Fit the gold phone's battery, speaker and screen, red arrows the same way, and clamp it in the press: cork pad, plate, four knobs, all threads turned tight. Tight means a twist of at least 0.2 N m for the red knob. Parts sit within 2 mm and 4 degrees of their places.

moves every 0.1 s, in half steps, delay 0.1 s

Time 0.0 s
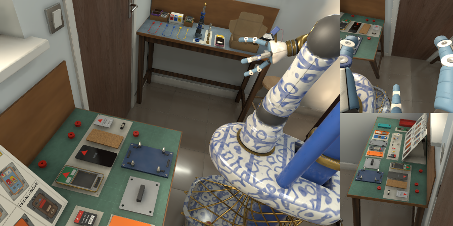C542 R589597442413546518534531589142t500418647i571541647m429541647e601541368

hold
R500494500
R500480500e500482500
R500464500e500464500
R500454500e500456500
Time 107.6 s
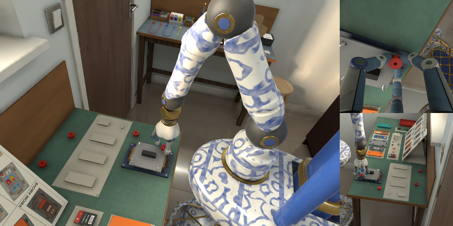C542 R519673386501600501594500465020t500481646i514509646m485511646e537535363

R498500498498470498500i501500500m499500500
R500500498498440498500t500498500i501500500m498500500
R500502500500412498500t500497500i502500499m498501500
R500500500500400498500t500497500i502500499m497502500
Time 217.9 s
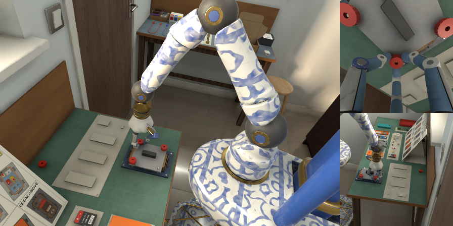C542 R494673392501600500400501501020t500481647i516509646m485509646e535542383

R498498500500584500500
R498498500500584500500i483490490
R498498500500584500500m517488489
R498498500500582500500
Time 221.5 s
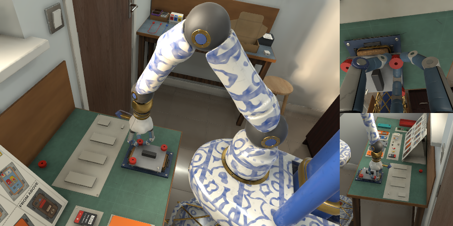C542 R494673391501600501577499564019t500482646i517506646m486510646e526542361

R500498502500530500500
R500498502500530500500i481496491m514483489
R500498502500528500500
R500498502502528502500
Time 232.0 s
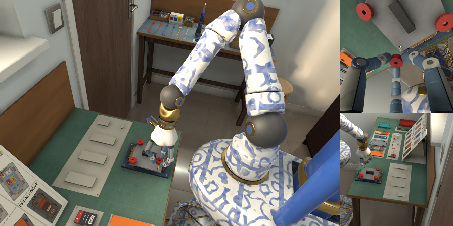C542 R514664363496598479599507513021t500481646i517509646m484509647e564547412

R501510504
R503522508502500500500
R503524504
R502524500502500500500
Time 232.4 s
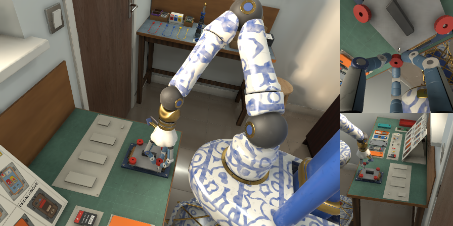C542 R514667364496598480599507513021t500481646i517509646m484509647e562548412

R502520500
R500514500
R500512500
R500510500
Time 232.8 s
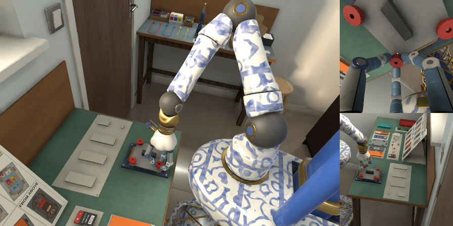C542 R514671364496598480599507513021t500481646i517509646m484509647e558550412

R500508500
R500504500
Rt500507497m510496495
Rt500508497i492496496m511495495
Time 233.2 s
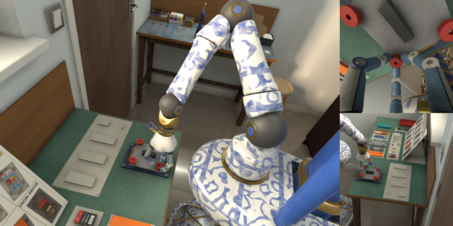C542 R514672364496598480599507513021t500481646i516508646m484509647e557550412

Rt500509496i491495495m512494494
hold
R500502500502500500500t500510496i490494495m513493493
R500502500511502496500t500511495i488493494m515492492
R502500498521506494500t500512495
R501500496525514494500
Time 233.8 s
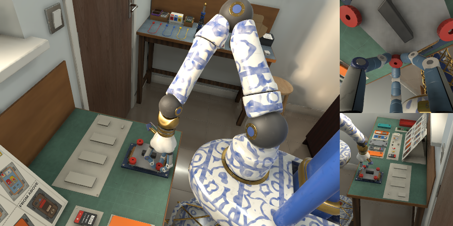C542 R514672364497599486599504513020t500481646i515508645m484508646e552546406

R501502496525528494500
R502502498515560493500
R502502500505590495500
R502502502502604498500i486494493m513492494
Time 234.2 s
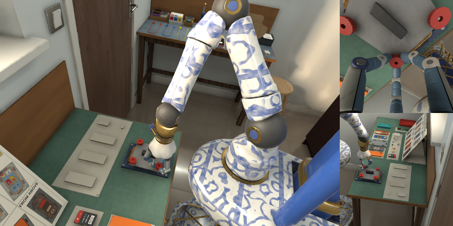C542 R514672364499600500598500480020t500482646i517508646m485509645e546541394

R502502502502606498500
R502502500500606498500e491488471
R502502500500606498500
R502502500500606498500
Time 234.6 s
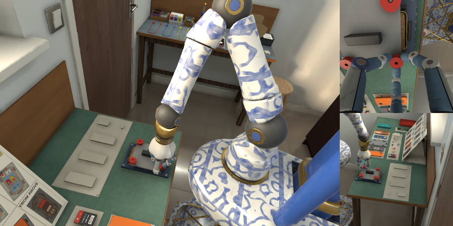C542 R514672364499600500555501416020t500482646i516508646m485509646e544537386

R502502500500606498500
R502502500500606498500
R502502500500606498500
R502502500500606498500
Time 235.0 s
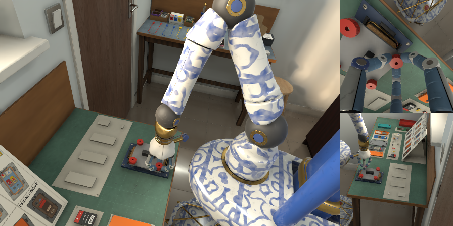C542 R514672364500600501479501402020t500482646i516509646m485509646e542535378

R502502500498606498500
R502502500498606500500m513490493
R502502500500606500500
R500502500500606498500
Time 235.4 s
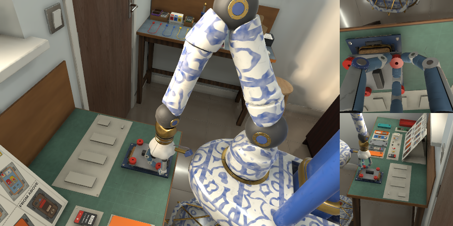C542 R514672364499600501416500446020t500483646i516509646m485509646e541533371

R500502500498606498500
R500504500498606500500
R500504500500606500500
R500502500500606500500i485492492m513491493
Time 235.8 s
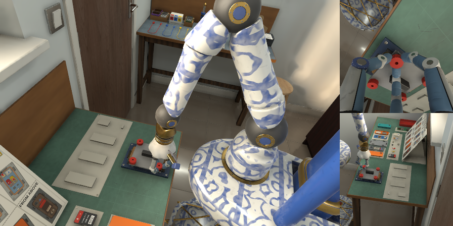C542 R514672364500600501403500522020t500482646i516509646m485509646e540533365

R500502500498606500500
R500502500498606500500
R498502500500608500500e493502483
R498504502500608500500
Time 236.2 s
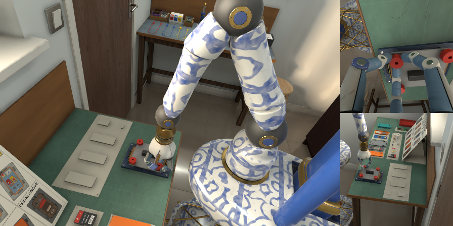C542 R514672363500600500448500585020t500482646i516509646m485509646e539533360

R500504502500606502500
R500502500500606502500
R498502502500606500500
R498504502500606500500
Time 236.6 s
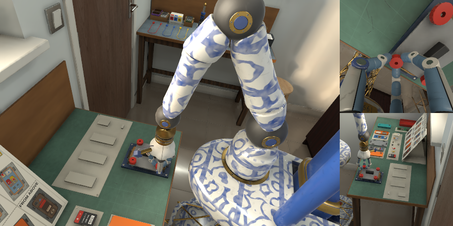C542 R514672363500600500524500597020t500482646i516509646m485508646e539533355

R500504502500606502500
R500502502500606502500
R498502502500606500500
R498504502500606500500
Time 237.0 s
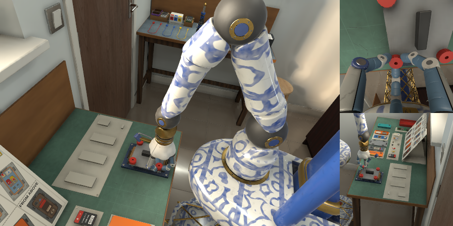C542 R514672363500600500586500551020t500482646i515509646m484508646e538533350

R498504502500600502500
R500502502500564502500
hold
hold
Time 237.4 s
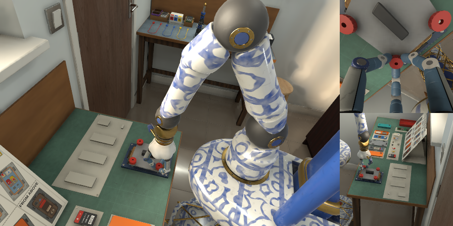C542 R514672363499600500600501497020t500482646i515509646m484508646e537534346

R498502502502498500500t500509496i490494494m511494495
R500502500500494500500t500503499i497498499m504498499
R500502500500486498500t500499500i501500500m499500500
R500502500502472498500t500498500i501500500
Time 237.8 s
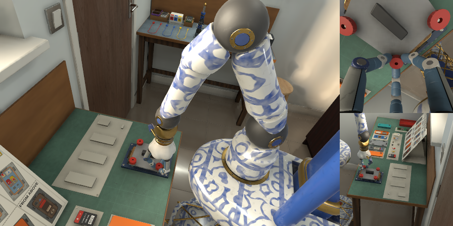C542 R514672363499600500600501499021t500482646i516510646m483509646e537534346

R500502500502440500500t500498500i502500500m499501500
R500502500500410500500t500498500i502501500m499501500
R500500500500396498500t500496500i503502500m497503500
R500498500500394500500
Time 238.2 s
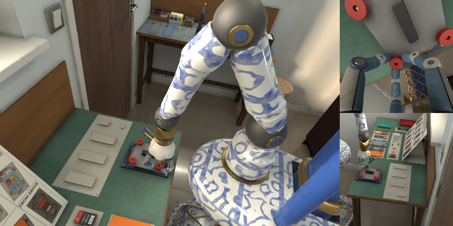C542 R514673363500600501587500549026t500479646i518511646m481509647e537533350

R500498500500396500500i503501500
R500500500500396500500
R500500500500396498500t500499500i502500500m499501500
R500500500500396498500
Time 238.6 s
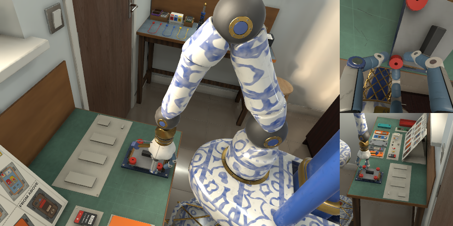C542 R514673363500600501535499594032t500476646i520512646m479512646e538533354

R500500500500396500500
R500500500500396500500e506500534
R502500500500396500500
R500500500500394500500
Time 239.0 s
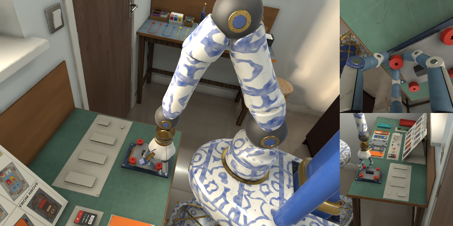C542 R514673363500600501449499586034t500475646i521512647m478512646e539533362

R500500500500394500500
R500500500500396498500
R502500500500396498500
R500500500500396500500
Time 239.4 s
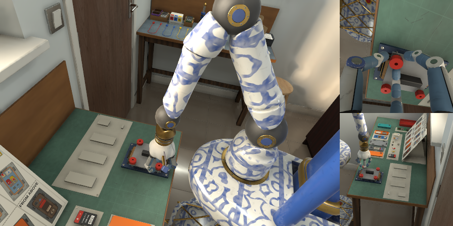C542 R514673363500600501403500522034t500475646i521512647m478512646e540533367

R500498500500396500500
R502498500500396500500
R502500500500396500500
R500500500500396500500
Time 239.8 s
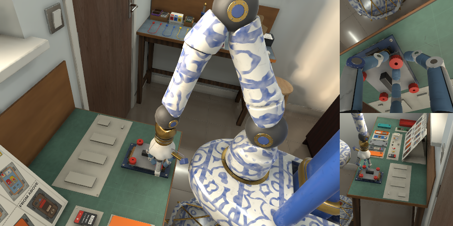C542 R514672364500600501416500446034t500475646i521512647m478512646e541534373

R500500502500396500500
R500500500500394500500
R500500500500394500500
R500500500500396500500
